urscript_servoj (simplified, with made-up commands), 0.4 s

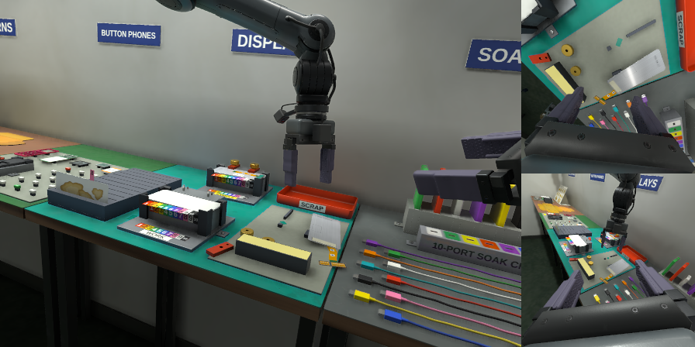R joints -66 48 -24 143 9 6 154, 173 -89 250, 69 68 -26, 72 -58 38, 94. L joints 74 31 -98 101 -72 -9 25, 406 108 141, -9 -12 -99, 74 -67 1, 85. Torso joints 592. Base. Camera -270 28 316, 93 26 -25, 29 -95 10
right: servoj([-1.1576, 0.8425, -0.4273, 2.5019, 0.1596, 0.1130, 2.6850])
right: rq_move(0)
left: servoj([1.2936, 0.5476, -1.7182, 1.7545, -1.2509, -0.1534, 0.4326])
left: rq_move(24)
set_torso([0.592])
set_base([0.000, 0.000, 0.0000])

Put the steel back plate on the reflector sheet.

right: servoj([-1.1559, 0.8426, -0.4269, 2.4997, 0.1586, 0.1140, 2.6866])
left: servoj([1.3174, 0.3762, -1.8186, 1.5691, -1.2402, -0.1555, 0.1628])
